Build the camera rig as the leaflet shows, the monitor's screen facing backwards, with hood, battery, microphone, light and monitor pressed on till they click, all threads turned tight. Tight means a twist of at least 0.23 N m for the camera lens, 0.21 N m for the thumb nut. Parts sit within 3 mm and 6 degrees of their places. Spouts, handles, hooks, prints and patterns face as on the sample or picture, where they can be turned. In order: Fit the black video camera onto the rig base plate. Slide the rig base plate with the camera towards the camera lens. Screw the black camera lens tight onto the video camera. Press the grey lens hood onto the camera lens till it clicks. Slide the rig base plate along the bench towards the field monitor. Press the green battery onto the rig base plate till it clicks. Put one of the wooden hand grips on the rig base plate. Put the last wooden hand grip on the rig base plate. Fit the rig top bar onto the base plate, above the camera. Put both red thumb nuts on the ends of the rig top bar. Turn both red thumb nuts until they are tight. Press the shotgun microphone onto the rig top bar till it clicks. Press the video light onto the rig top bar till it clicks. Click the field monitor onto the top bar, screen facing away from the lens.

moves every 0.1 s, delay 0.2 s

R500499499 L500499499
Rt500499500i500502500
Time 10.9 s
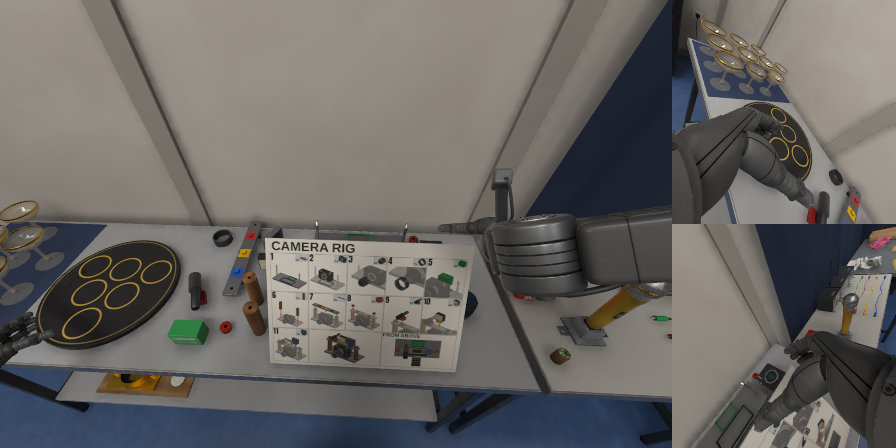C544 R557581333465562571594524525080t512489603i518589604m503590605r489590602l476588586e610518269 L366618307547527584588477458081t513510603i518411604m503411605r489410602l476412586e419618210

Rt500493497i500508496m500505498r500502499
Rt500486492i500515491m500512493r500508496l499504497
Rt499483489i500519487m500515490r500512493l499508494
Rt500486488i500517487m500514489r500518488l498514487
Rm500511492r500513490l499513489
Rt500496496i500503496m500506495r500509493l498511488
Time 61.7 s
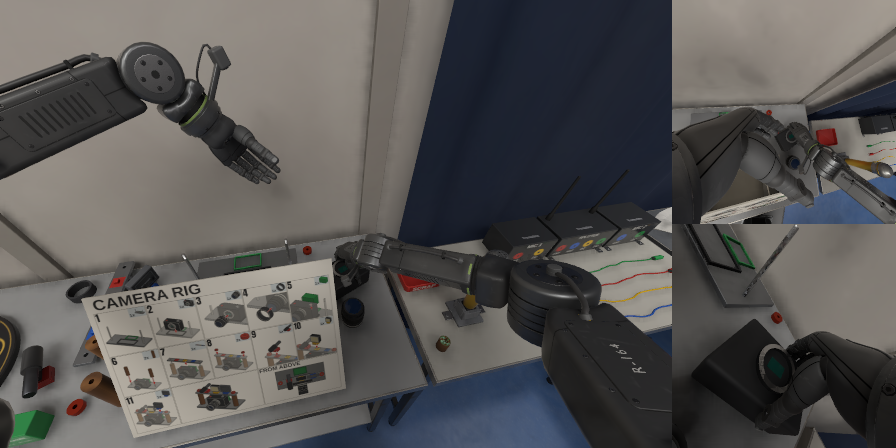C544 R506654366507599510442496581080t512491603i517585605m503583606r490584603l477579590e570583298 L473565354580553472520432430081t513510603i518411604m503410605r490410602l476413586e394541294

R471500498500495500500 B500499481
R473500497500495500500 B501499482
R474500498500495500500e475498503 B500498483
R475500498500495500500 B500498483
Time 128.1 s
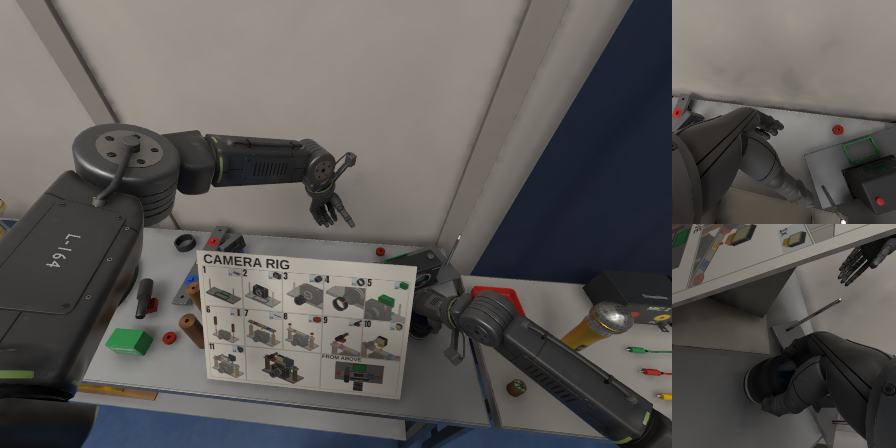C544 R550647326507599511433496575050t513507605i520570606m505570605r492534553l483533548e610603246 L504618374553580473544446428081t513510603i518411604m503411605r489410602l476412586e440546317

R502475499499512515500r500500498l500500498
R501481500499509512500
R500488499r500500498l500500498
hold
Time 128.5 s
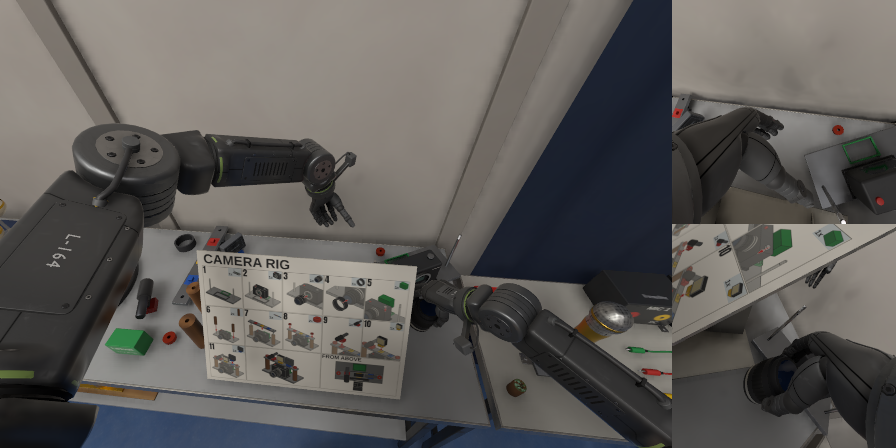C544 R551639326493599510445487582050t513507605i520570605m505569605r492533551l483533546e612601243 L504618375553580473544446428081t513510603i518411604m503411605r489410602l476412586e440546317

R499497499500501501500
Rt501514499r500501498l500501499
hold
hold
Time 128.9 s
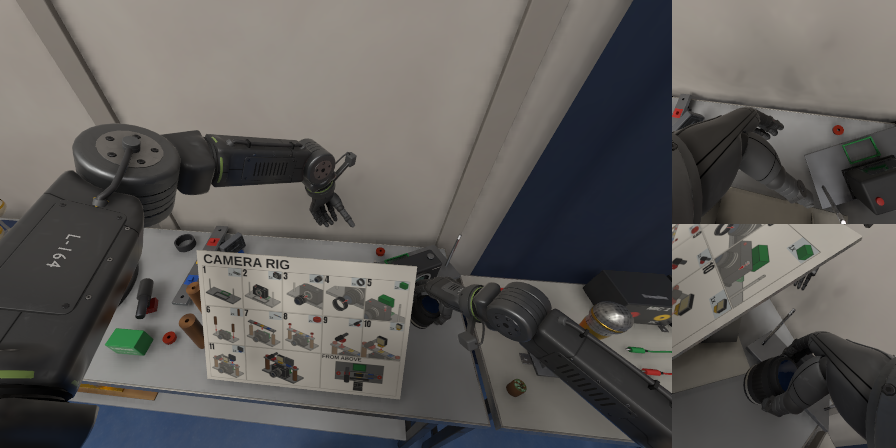C544 R551638326489599510448485584050t513507605i520570605m505569605r492534548l482534544e613601243 L504618375553580473544447428081t513510603i518411604m503411605r489410602l476412586e440546317

B500500496
B500502484
Rr499501499l500501499 B499503467
B499505451
B499506440
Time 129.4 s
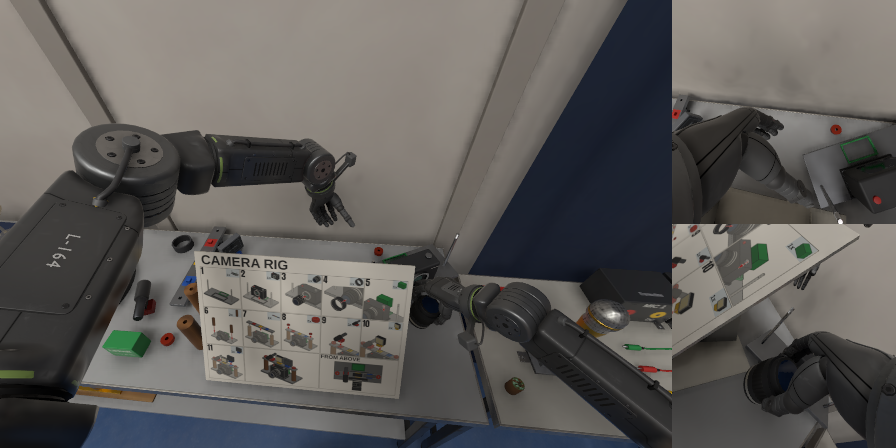C544 R551638326489599510448486584050t513507605i520570605m505569605r492534548l482534544e613601243 L504618374553580473544446428081t513510603i518411604m503411605r489410602l476412586e441546317

B499506435
B499506435
B499506439
B499505449
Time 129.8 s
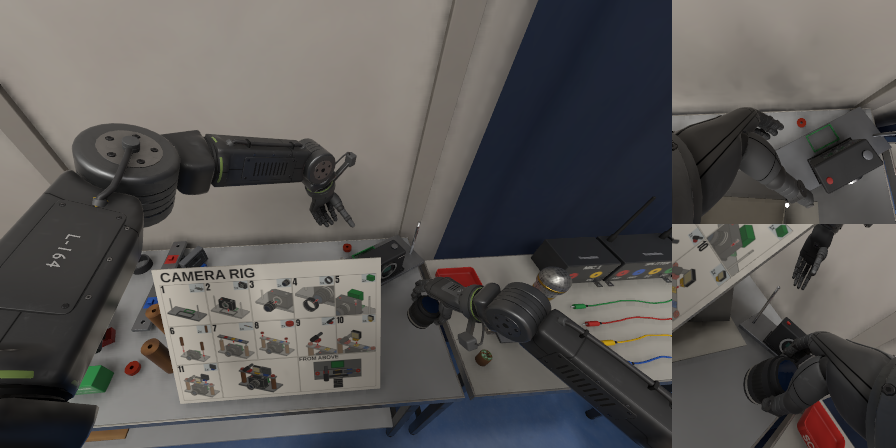C544 R551638326489599510448485584050t513507605i520570605m505569605r491535547l482535543e613601240 L504618375553580473544447428081t513510603i518411604m503411605r489410602l476412586e442546318

B499503464
B499502481
hold
hold
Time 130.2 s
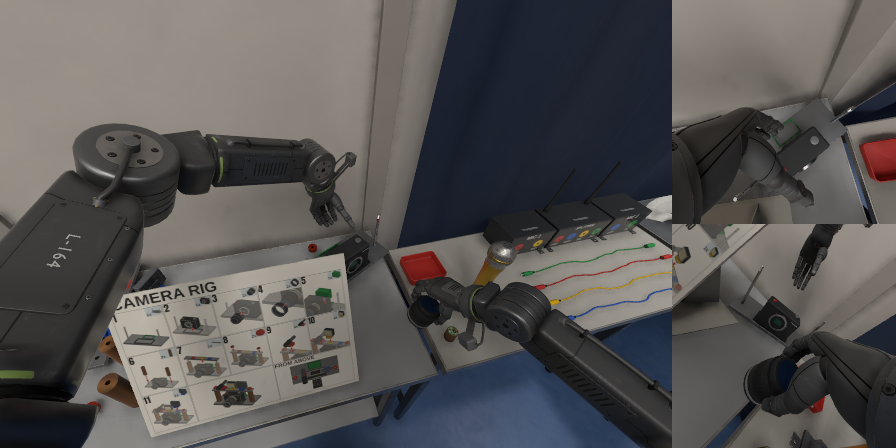C544 R551638327488599510448485584050t513507605i520570605m505569605r491535547l482535543e613601242 L504618375553580473544447428081t513510603i518411604m503411605r489410602l476412586e441546317

hold
hold
hold
Re502497503
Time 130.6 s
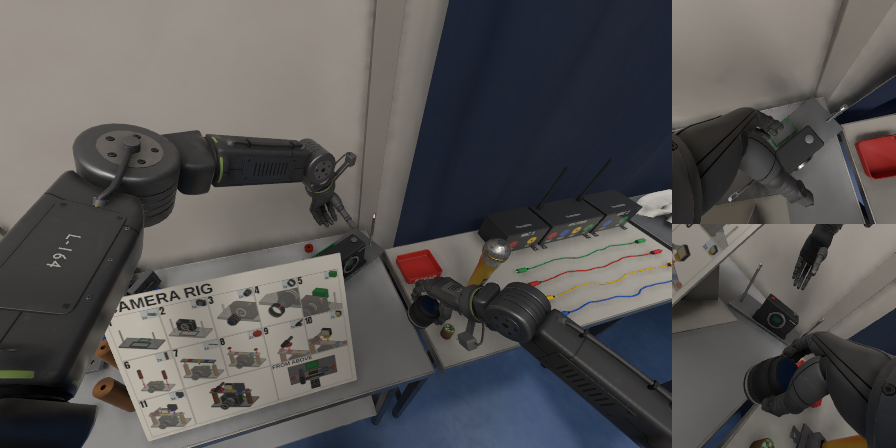C544 R551638326489599510448485584050t513507605i520570605m505569605r491535547l482535543e613601243 L504618375553580473544446428081t513510603i518411604m503411605r489410602l476412586e441546317

Re509484509
Re516471515
Re519462519
R500499499e518459521
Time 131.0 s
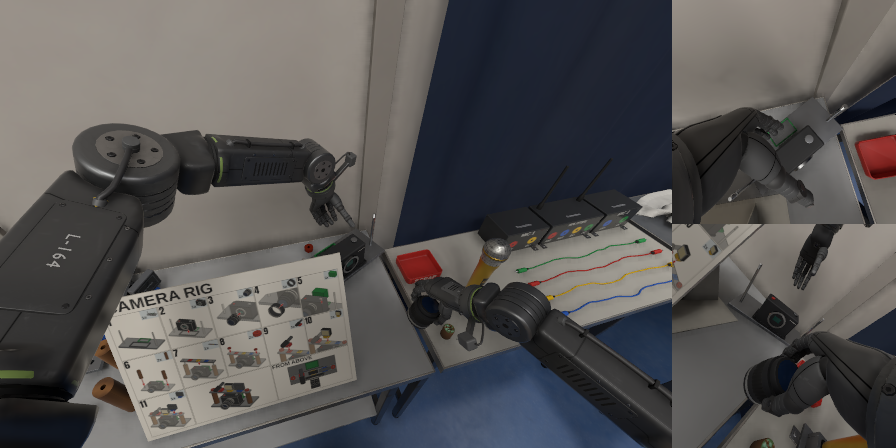C544 R550638327489599510448485584050t513507605i520570605m505569605r491535547l482535543e615597245 L504618375553580473544447428081t513510603i518411604m503411605r489410602l476412586e440546317

Re515460521
Re512462520
Re509464520
Re507465519
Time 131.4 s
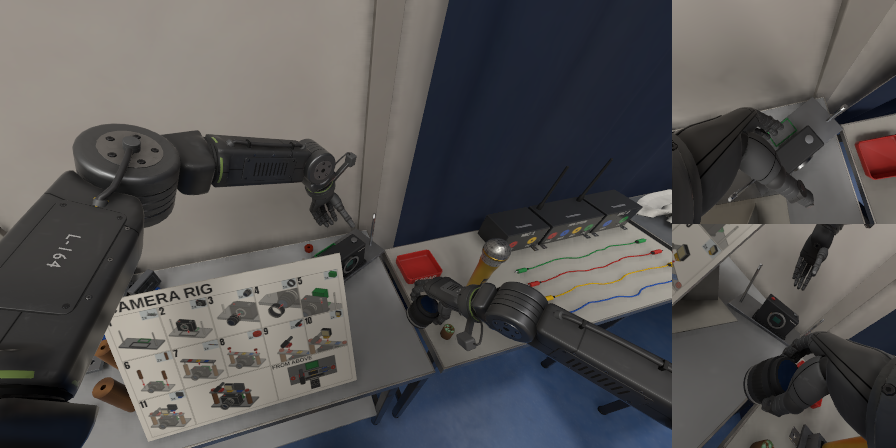C544 R550638327489599510448485584050t513507605i520570605m505569605r491535547l482535543e620585251 L504618375553580473544447428081t513510603i518411604m503411605r489410602l476412586e440546317

Re504466520
Re503466519
Re500468520
Re499469519
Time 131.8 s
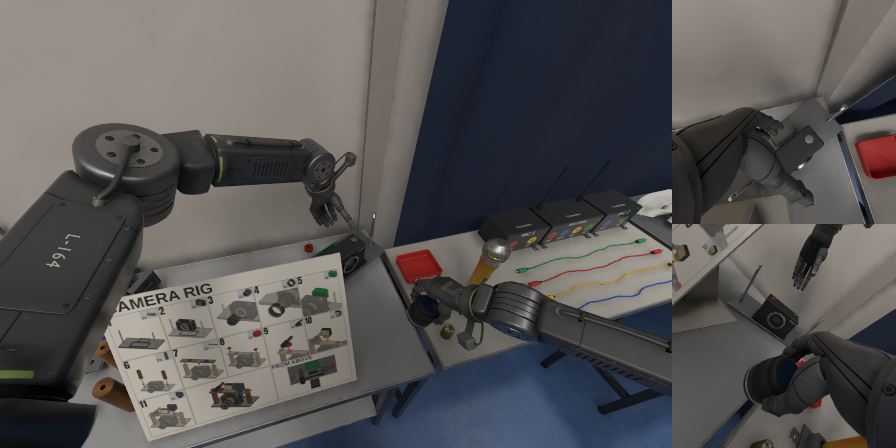C544 R550637327488599510448485584050t513507605i520570605m505569605r491535547l482535543e622574257 L504618375553580473544447428081t513510603i518411604m503411605r489410602l476412586e440546317

Re497469520
Re496473518
hold
hold
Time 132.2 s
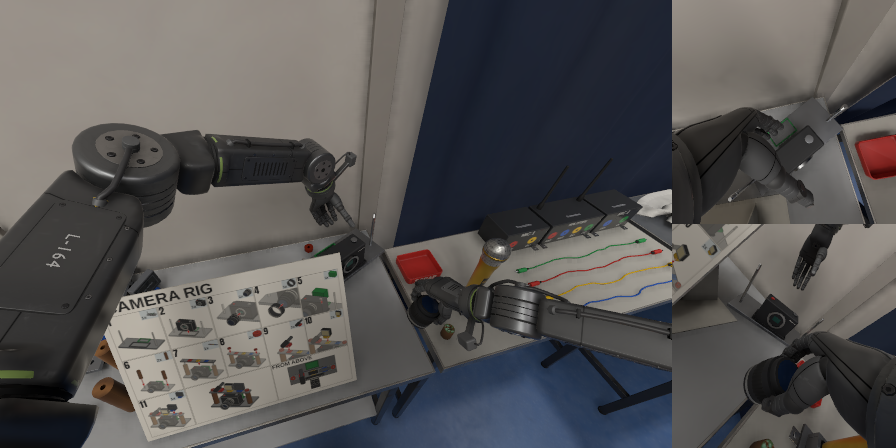C544 R550637327488599510448485584050t513507605i520570605m505569605r491535547l482535543e622564262 L504617374553580473544447428081t513510603i518411604m503411605r489410602l476412586e440546317

hold
R500499498
hold
hold
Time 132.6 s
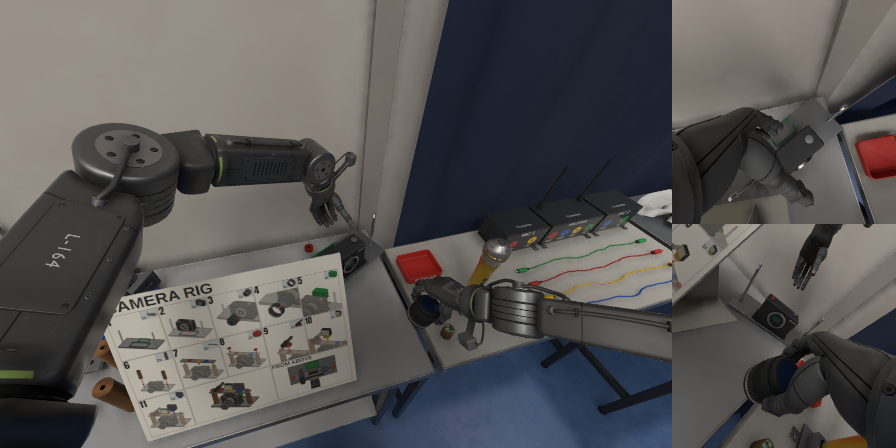C544 R551637326488599510448485584050t513507605i520570605m505569605r491535547l482535543e621562263 L504617374553580473544447428081t513510603i518411604m503411605r489410602l476412586e440546317

R497500501500503503500 L499512499
R495501504499506507500t501516498i499492499m500493498r500501500 L500526499
R493503507499510512500t501517498i499491499 L500540499
R491505509499513516500 L501548499
R490506509499515519500m500493499 L502549498
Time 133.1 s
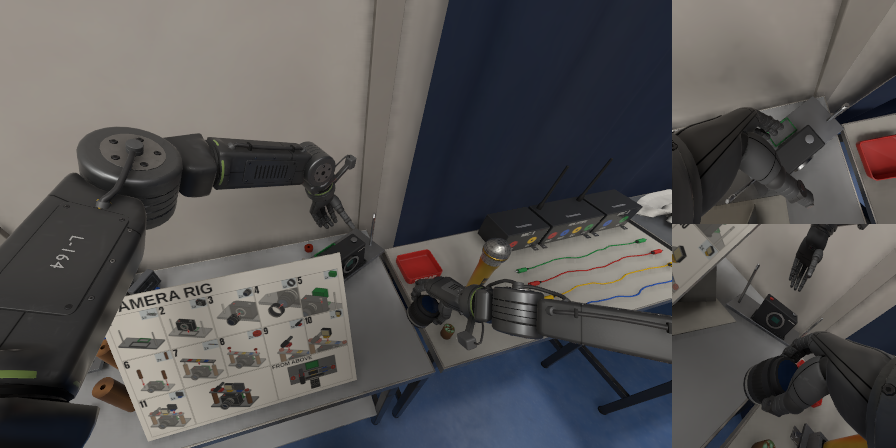C544 R550638327485598510452484586050t513507605i520569605m505569605r491535547l482535543e621564263 L504622375553580473544446428081t513510603i518411604m503411605r489410602l476412586e442550317

R490506509499516520500 L502547496
R490506509499517520500 L502539496
R490507510499517520500 L501532496
R490507510499517520500 L500521497
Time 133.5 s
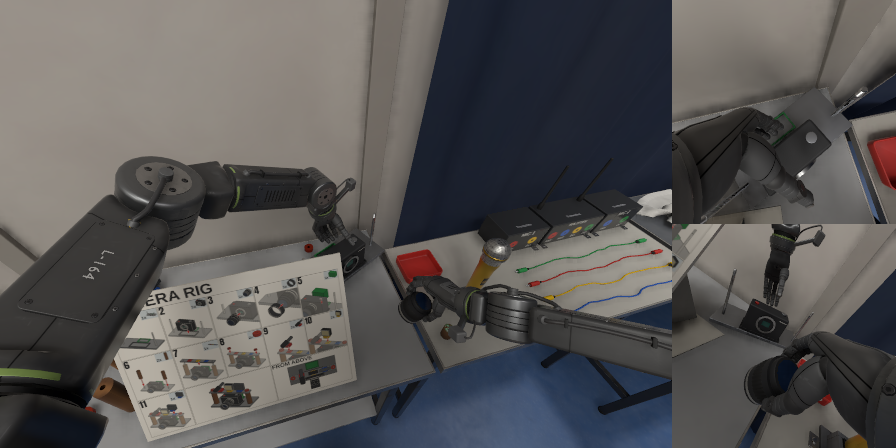C544 R546640331467594512470477593050t513507605i520569605m505569605r491536547l482535543e621574260 L505637374553580472544446428081t513510603i518411604m503411605r489410602l476412586e445560317

R489507510499517520500 L500512498
R489507510499517521500 L500505498
R489507510499517521500
R490508509499517521500
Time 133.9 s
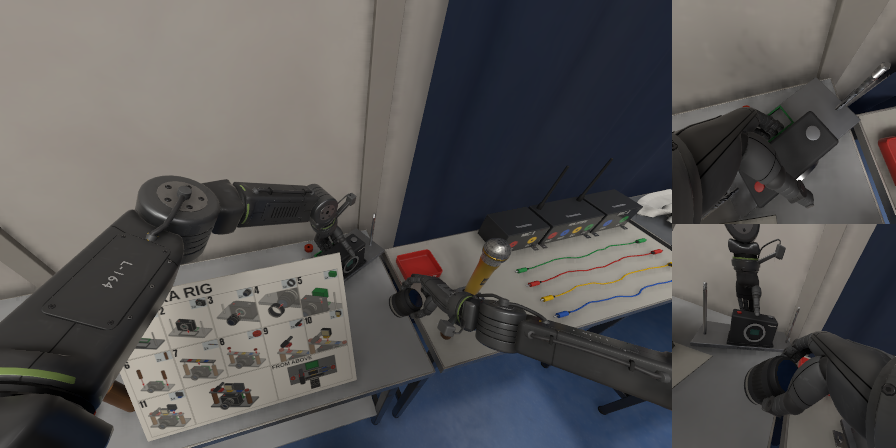C544 R542642334450585518493475597050t512507604i520569605m505569605r491536547l482535543e618585257 L506644374553580473544446428081t513510603i518411604m503411605r489410602l476412586e446564317

R489508509499517520500e481537488
R488508509499517520500e478537488
R488507510499517520500e475538487
R488507509498516520500
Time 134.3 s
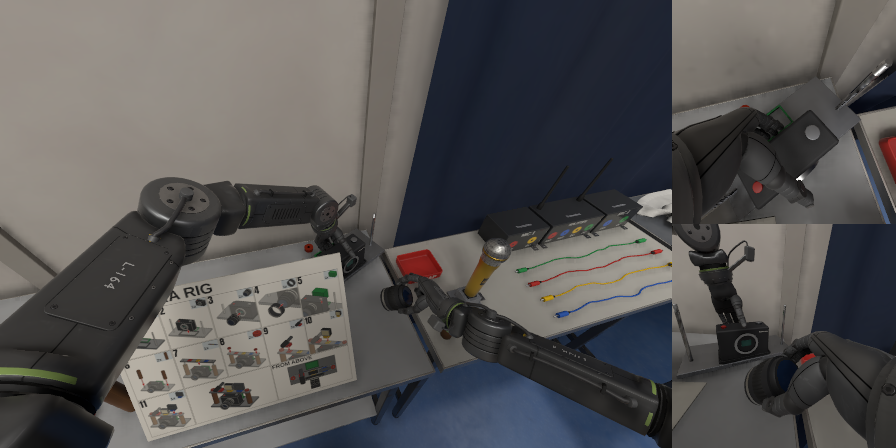C544 R539644338436572528516478596050t512507604i520569605m505569605r491536547l482535543e612597252 L506645374553580473544447428081t513510603i518411604m503411605r489410602l476412586e447564317

R488508509498516520500
R487508509499517520500
R487508509499517520500
R487508509499517521500
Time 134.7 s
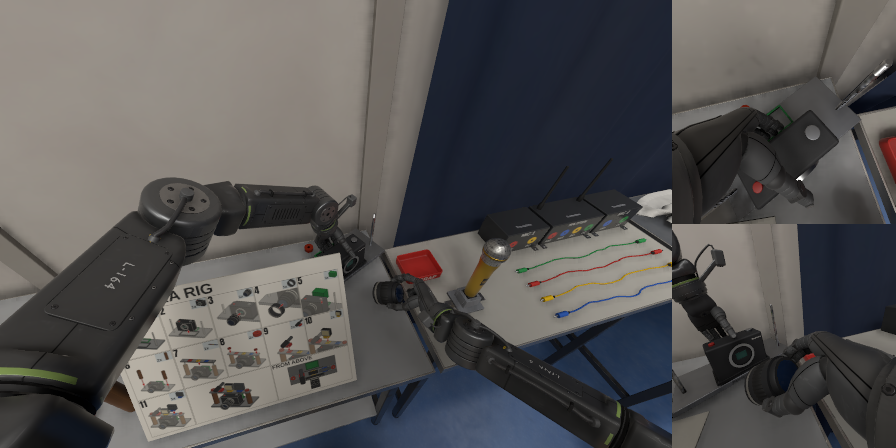C544 R535646342428558538537486592050t512507604i520569605m505569605r491536547l482535543e604609247 L506645374553580473544447428081t513510603i518411604m503411605r489410602l476412586e447564317

R487508509499517521500
R488508509498517520500
R488508509498517520500
R487508509498517520500t503517498e446525488
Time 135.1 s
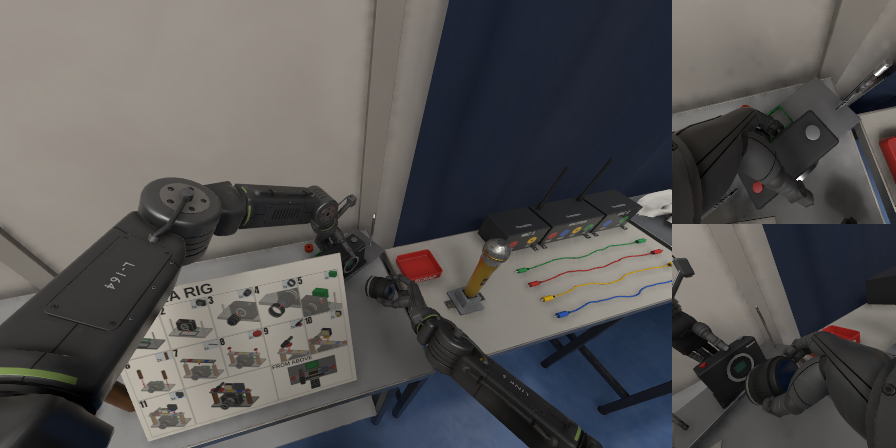C544 R531649346425541551555498583050t512507604i520569605m505569605r491536547l482535543e590621242 L506645374553580473544447428081t513510603i518411604m503411605r489410602l476412586e447564317

R486508510499517520500e443522489
R485507511499516519500
R483506513499515517500
R482504515499511513500
